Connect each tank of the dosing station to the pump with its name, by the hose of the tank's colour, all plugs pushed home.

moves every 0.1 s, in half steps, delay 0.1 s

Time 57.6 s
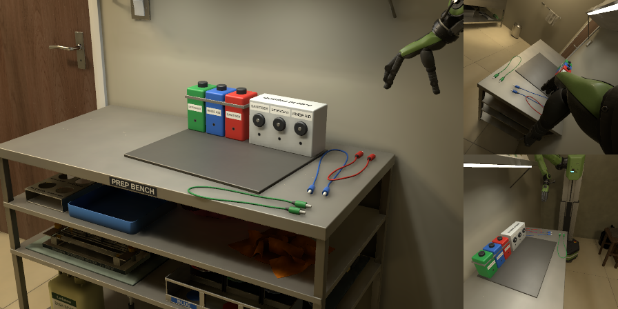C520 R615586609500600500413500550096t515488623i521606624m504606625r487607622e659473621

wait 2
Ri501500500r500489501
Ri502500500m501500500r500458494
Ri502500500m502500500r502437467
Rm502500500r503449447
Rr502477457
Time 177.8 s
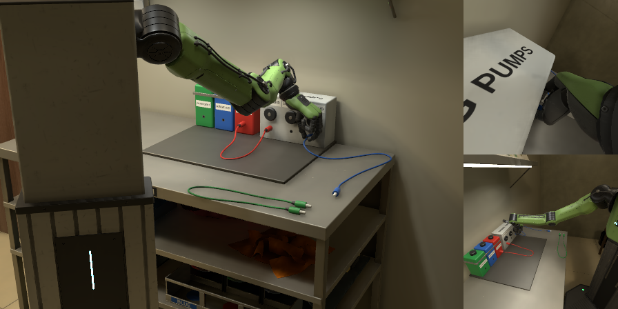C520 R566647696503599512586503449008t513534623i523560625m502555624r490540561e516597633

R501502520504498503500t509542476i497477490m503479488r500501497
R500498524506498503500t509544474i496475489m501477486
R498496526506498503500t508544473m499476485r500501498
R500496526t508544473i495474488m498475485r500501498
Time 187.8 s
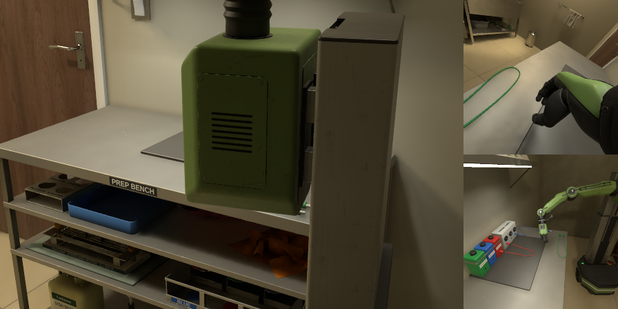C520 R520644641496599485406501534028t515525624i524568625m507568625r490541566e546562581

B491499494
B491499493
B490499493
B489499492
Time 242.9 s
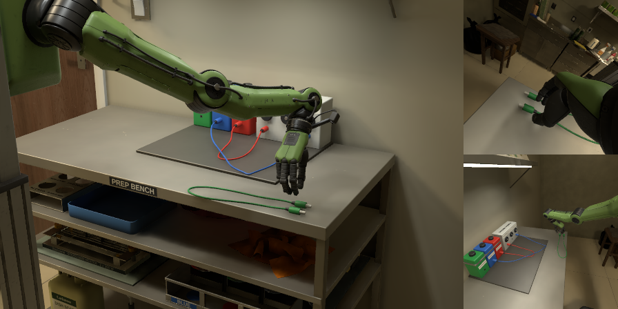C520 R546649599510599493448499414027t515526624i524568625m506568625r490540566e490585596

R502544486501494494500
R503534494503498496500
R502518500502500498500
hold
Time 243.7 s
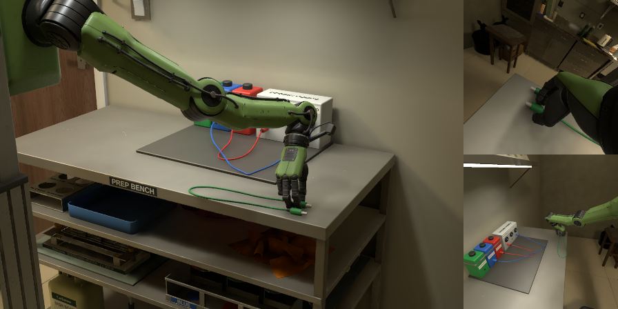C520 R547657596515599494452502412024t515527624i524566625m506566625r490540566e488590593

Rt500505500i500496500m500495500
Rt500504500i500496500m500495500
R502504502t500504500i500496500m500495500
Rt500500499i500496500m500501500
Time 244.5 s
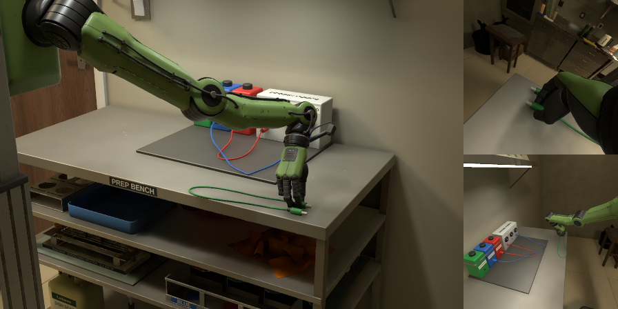C520 R547657596515599494452502412012t515534624i524560625m506561624r490540565e488590593

Rr500500497
Rt503528488r500500497
Rr500500497
Rr500500497
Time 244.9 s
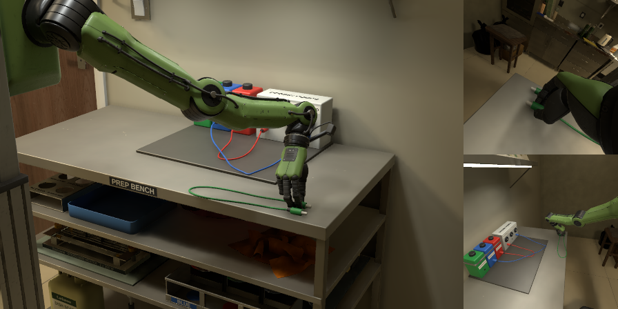C520 R547657596515599494452502412010t515535624i523560625m506561624r490540561e488590593

R500500500
Rr500501498
hold
hold
Rt503524490i499488495m500488494r500501499
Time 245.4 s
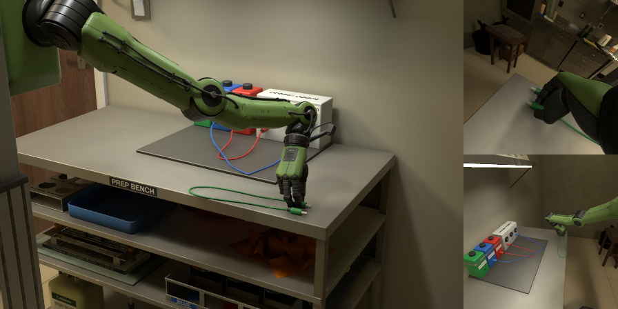C520 R547657596515599494452502412010t515535624i523560625m506560624r490541558e488590593

Rt501510497i499495498m500495498
Rt500499500i500501500m500501500r500499500
Rt500498500i499502500m499502500r500499501
Rt500498500i500503500m500503500
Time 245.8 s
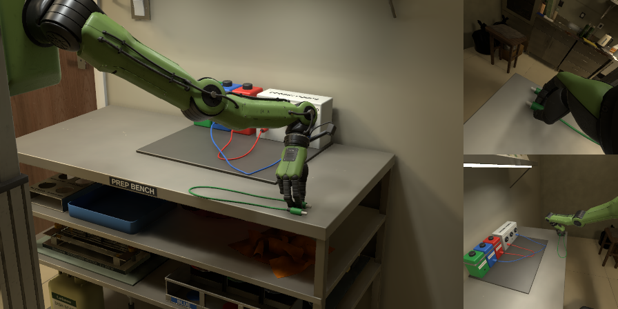C520 R547657596515599494452502412013t515533624i523561625m506561624r490541557e488590593

Rt500497500i500504500m500504500
Rt500494500i500505501m500507501r500500503
Ri500504500m500507501r500499505
Rm500507501r500499506
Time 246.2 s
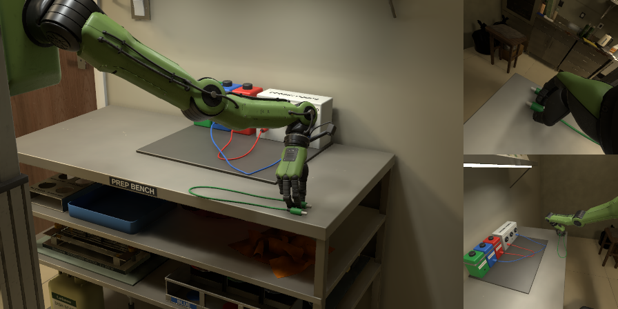C520 R547657596515599494452502412023t515528624i523566625m506566624r490541559e488590593

Ri501501500m500506501r500500505
R500500500
R500484500498500500500r500500502
R500464500496500501500r500500501
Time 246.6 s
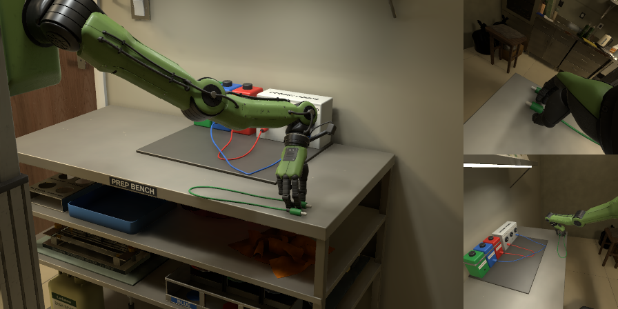C520 R547657596515599494452502412028t515526624i524568625m506571625r490540565e488590593

R499452508499506506500m500497500
R493454519502512514500m500496500
R486466526505516519500
R477480527505516521500
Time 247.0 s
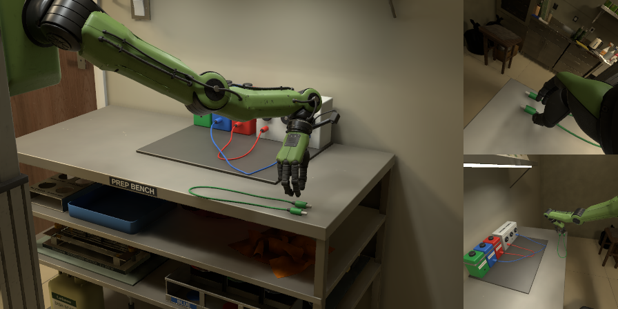C520 R546648599508600494447499415028t515526624i524568625m506569625r490540566e490586594

R476488522505512517500m500499500
R479492519504508513500
R486494512503504509500
hold
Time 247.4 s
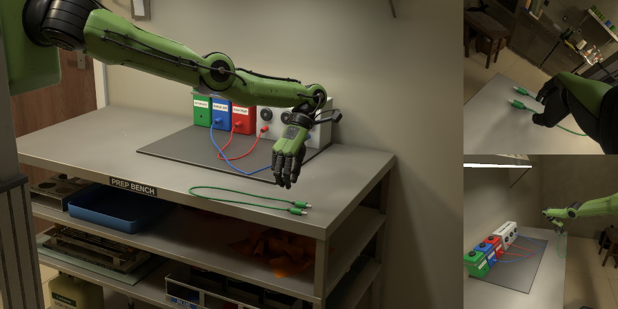C520 R541645603496600497441495420027t515526624i524568625m506568625r490540566e493576602

hold
hold
R500500500499506496500
R502500502497508493500
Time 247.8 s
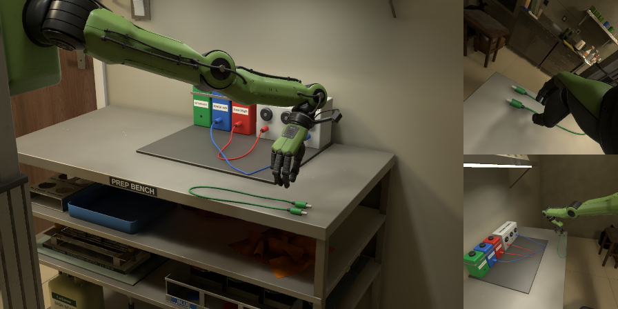C520 R541645603495600497440495420027t515526624i524568625m506568625r490540566e493575603

R502500502497506495500
hold
R500500500500500500500
hold
R500502498
R508506491497496493500
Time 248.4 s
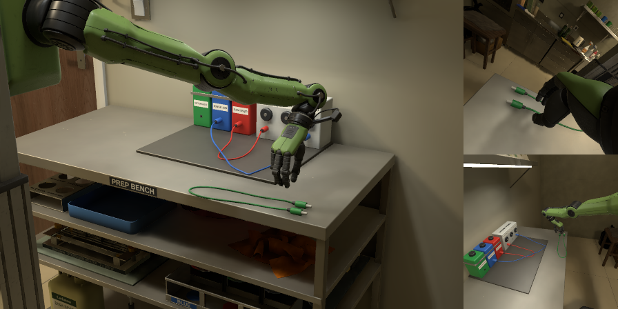C520 R541645604498600496437495422027t515526624i524568625m506568625r490540566e493575603

R517510483494490489500
R520516475495484483500e480562460
R519522473495482481500
R514532476499484484500
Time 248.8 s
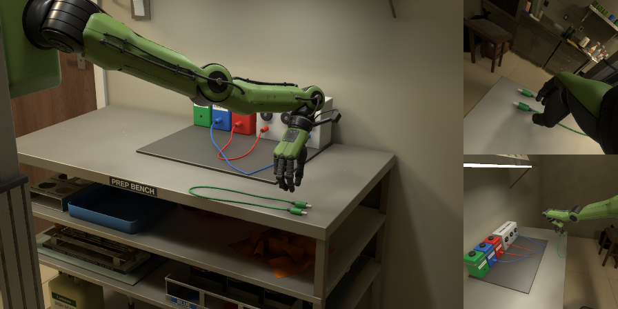C520 R544647600505600493442497418027t515526624i524568625m506568625r490540566e491584598

R507546479500488490500
R506542487503496494500
R505534495
R504518501
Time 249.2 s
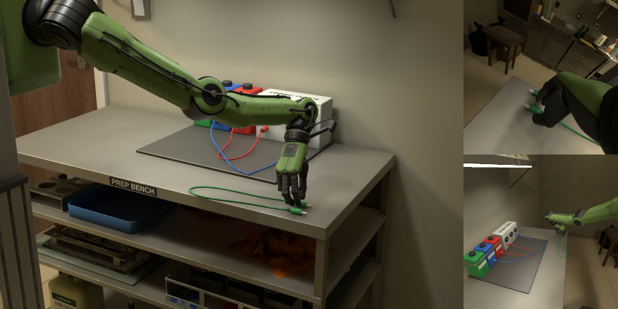C520 R547655596514599493449501414027t515526624i524568625m506568625r490540566e488589593

R500506502502500500500e502498502
hold
Rm500501501
Rt500503500i500495500m500497501
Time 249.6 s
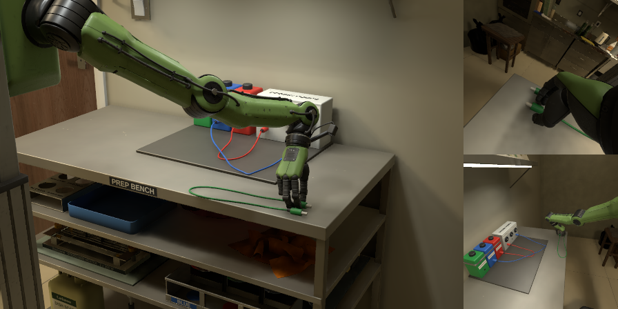C520 R547657596514599494449503414027t515526624i524568625m506567625r490540566e489588594

Rt500504500
Ri500494500m500496501
Rt500504501i500494500m500496501
Ri500494500m500496501
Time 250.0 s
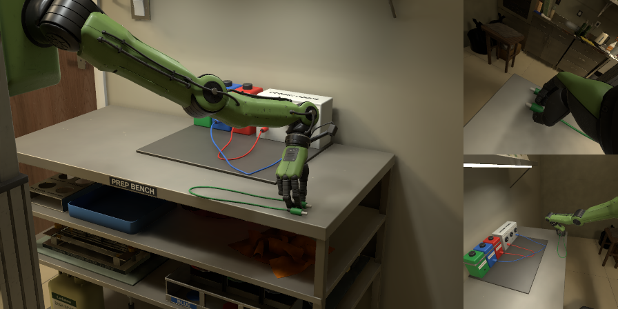C520 R547657596514599494449502414020t515529624i524563626m506565625r490540566e489588594

Rt500504500i500494500m500496501
Rt500501499i500499499m500496500
Rm500495500
Rt501510497i499494498m500498499
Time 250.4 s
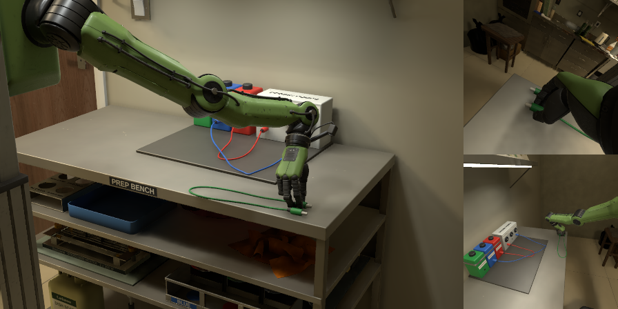C520 R547657596514599494449502414014t515530625i524558626m506560625r490540566e489588594

Rt502522493i498489497m499494497r500500497
Rt503532488i497484495m499490495
Rt504533486i496483493m499488494r500500497
Rr500500497
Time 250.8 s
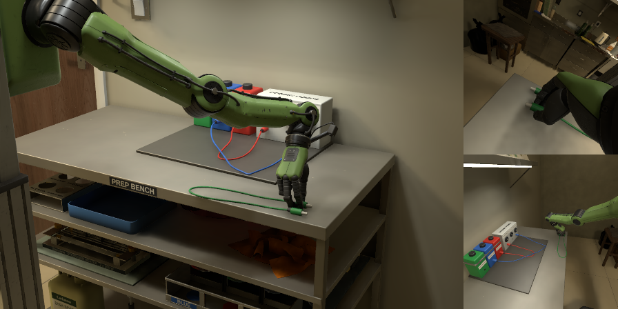C520 R547657596514599494449503414011t515532624i525557626m506559624r490540564e489588594

Rt504531487m499487494r500500497
Rr500500497
Rr500500497
hold
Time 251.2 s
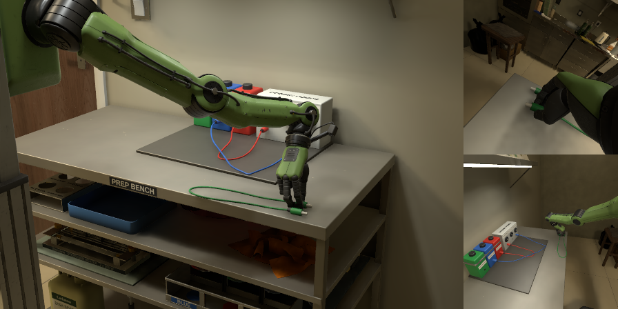C520 R547657596515599494449503414010t514533624i524558626m505559624r490540560e489588594

R500500502i496482493r500501498
R498478502498500502500
R502454502496498501500
R523444508501492492500t505523491i497485494m501491496r500501498
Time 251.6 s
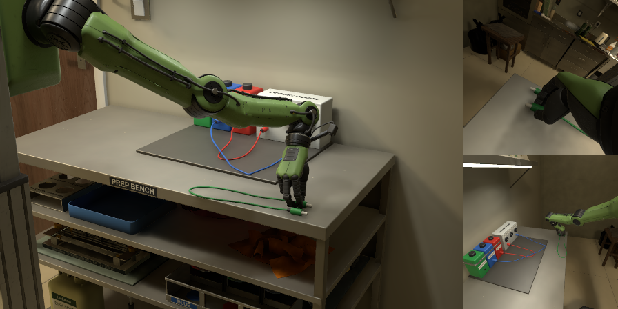C520 R547656596514599494449502414010t514533624i524558626m505559624r490541558e489588594

R544446517509484481500t505522492i498486494
R546450526512478478500r500501499
R535454532510474477500t504522492m500491496r500501500
R519462533507472479500
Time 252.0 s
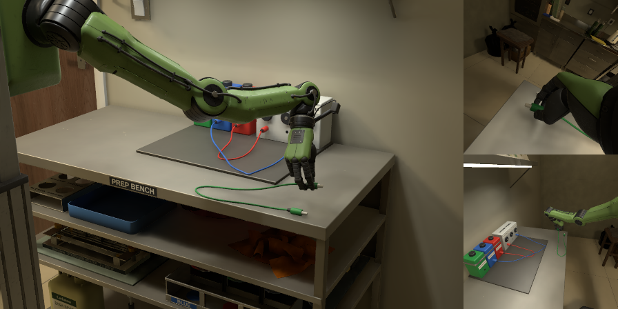C520 R555644600525597500459510409010t514533624i525557626m506559625r490542556e489589590

R505470533505470481500
R491478533505470481500
R482480534505470481500
R474478532505472483500
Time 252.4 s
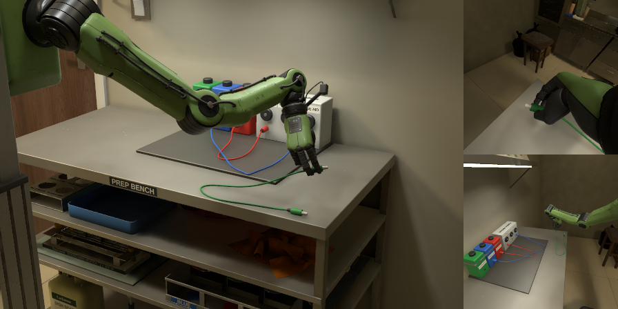C520 R557637607538592511481519404010t514533624i525557626m506560625r490543556e485595583

R469476529505472483500t505525490i495485493m499490495
R468478525504476487500t506528489i495484493m499488495
R473480518504480490500t506526490m499489495
R484488512501488494500t505523492i498485494m500491496
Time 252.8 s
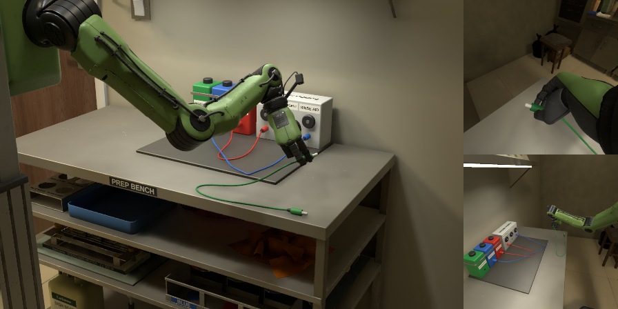C520 R551632613546586522503523403010t514533624i523557626m506559625r490543556e481601575

R493496505t505522492i498486494
hold
Ri496486494
hold
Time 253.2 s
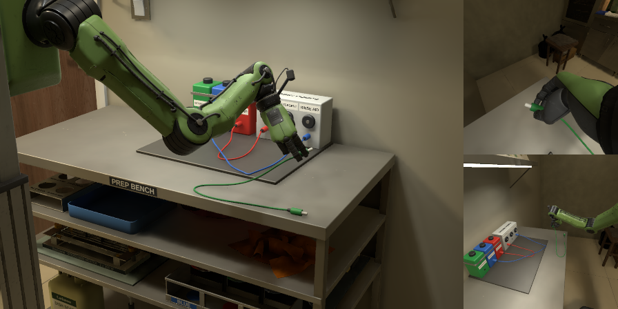C520 R549631615547585525509523403011t515532624i524557626m507559625r490543556e480602573

hold
hold
B500500502
B500500508
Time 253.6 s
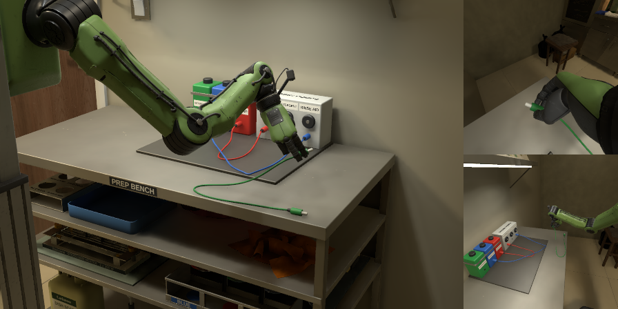C520 R549631615546585525509523403011t515532624i523558626m507559625r490543556e480602573

B501500519
R500500502 B501500531
R499500504500500500500 B502500542
B502500552
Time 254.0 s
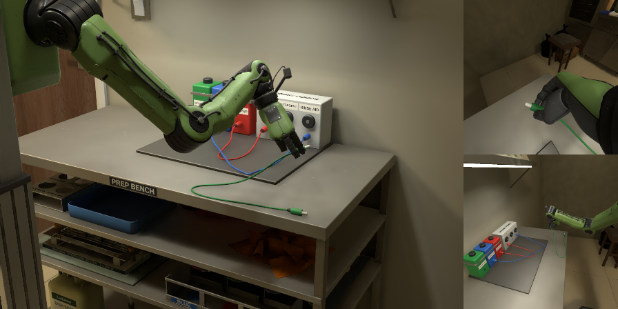C520 R548631623545585527514524404011t515532624i523558626m507559625r490543556e480602578

B503500560
R500498502 B503500567
B503500573
R498500502500500500500 B503500578
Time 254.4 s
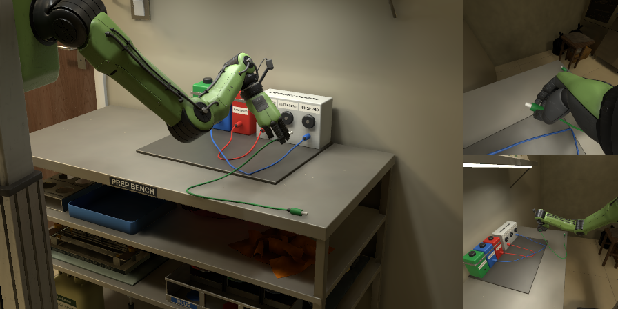C520 R540631649541585533527524407011t515532624i523558626m507559625r490543556e480602597

B503500580
B504500581
B504500581
B503500579
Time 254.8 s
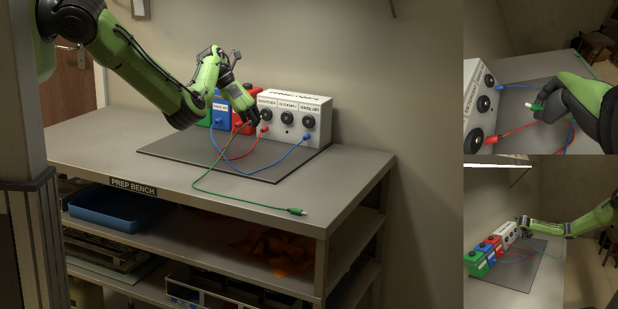C520 R518631691531585543550524417011t515532624i523558626m507559625r490543556e474602622

B503500575
B503500569
B503500563
B502500554
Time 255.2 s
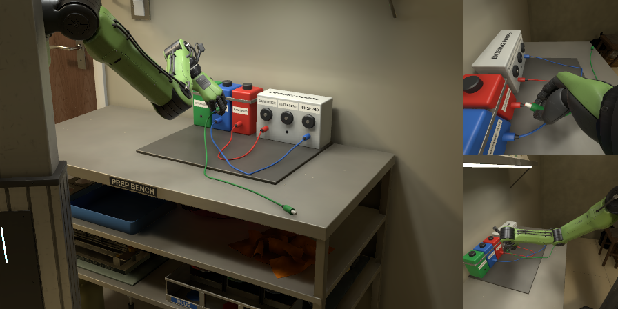C520 R491631721520585548567524430011t515532624i523558626m507559625r490543556e464602645

B502500545
B502500534
R502500498 B501500524
B500500512
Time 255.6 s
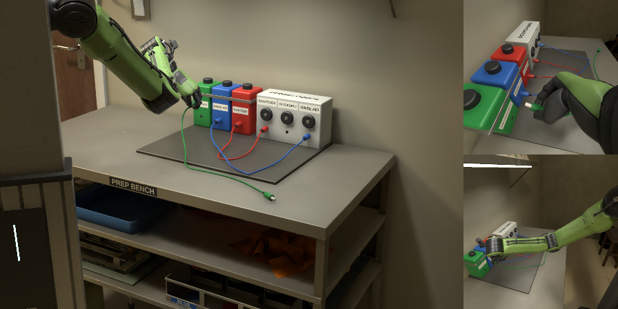C520 R472631736514585551576524440011t515532624i523558626m507559625r490543556e455602657

R502500498
hold
hold
hold
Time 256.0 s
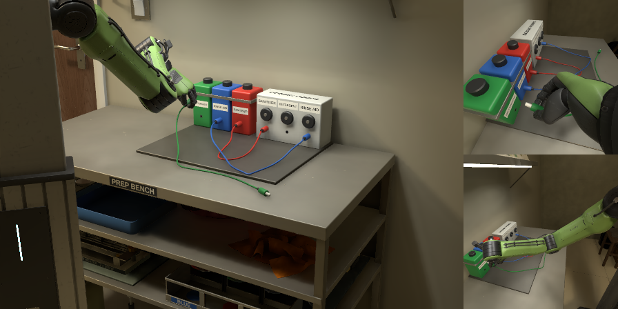C520 R469631738513585551578523442011t515532624i523558626m507559625r490543556e453602659

R500502500
R502520502502498500500
R503540505502494500500
R503552507502492502500
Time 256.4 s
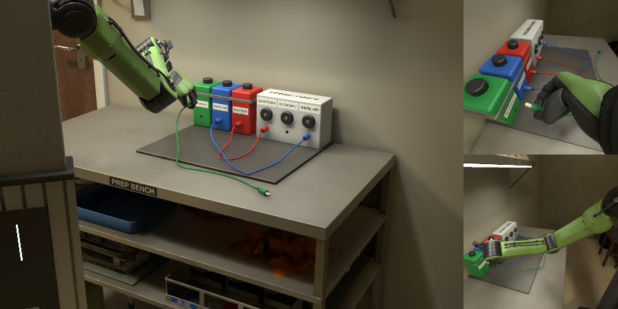C520 R469632739513585552578524442011t515532624i523558626m507559625r490543556e453603658

R503556505504492503500
R502550502504492501500
R502538500502494500500
R500520500502496500500
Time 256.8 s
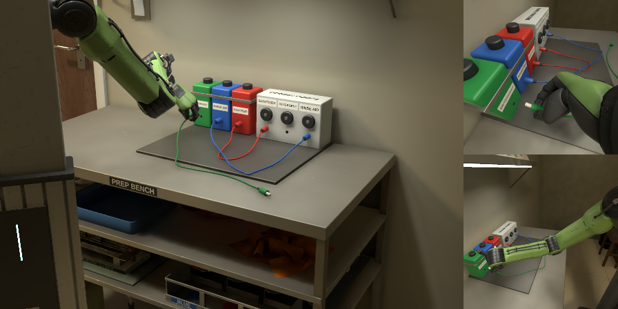C520 R470643740509584554581526447011t515532624i523558626m507559625r490543556e453605655

hold
R498500502500500500500
R500500500t504521493i498485494
hold
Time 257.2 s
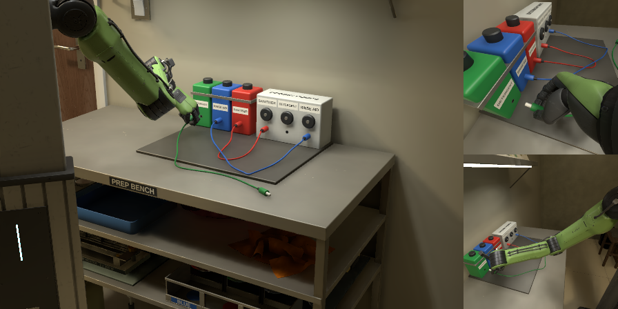C520 R470646740507583555582526449011t515532624i523558626m507559625r490543556e452606654

hold
R504500503494502501500
R507502505488502502500
R509504508479504505500
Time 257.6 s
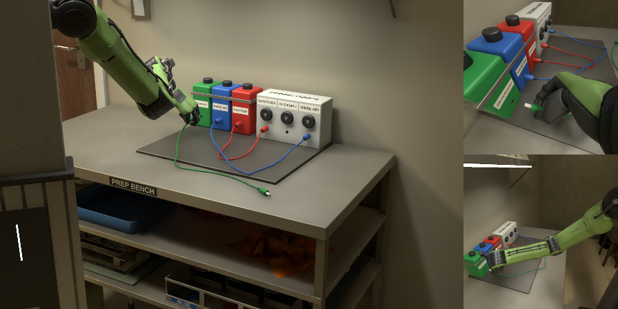C520 R470646740507584553581526448011t515532625i525557625m507559625r490543556e452606655

R509504508475504506500
R507500509472504510500
R505498509472504512500
R504496513473502514500
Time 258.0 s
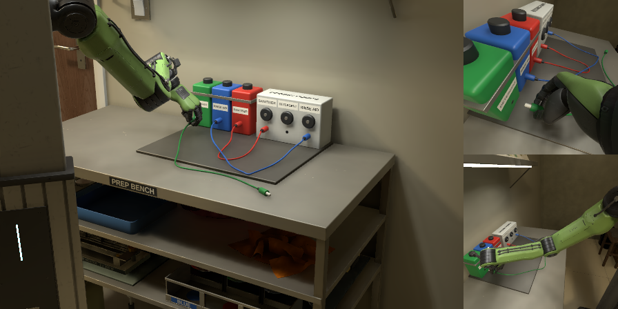C520 R472647741504593538579520442011t515532625i525557625m507559625r490543556e448602664

R505496517479500515500
R509496522490500513500
R514498525499500508500
R513498518
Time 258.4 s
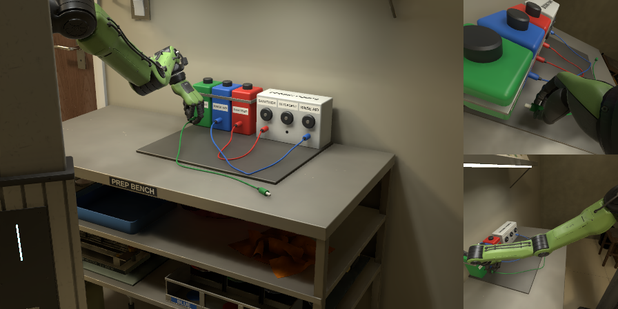C520 R472647743496597524577518438011t515532625i525557625m507559625r490543556e444593675

R510498512504500503500t505522493m499492497
R506500511
R506500511502500502500
R506500513502500502500
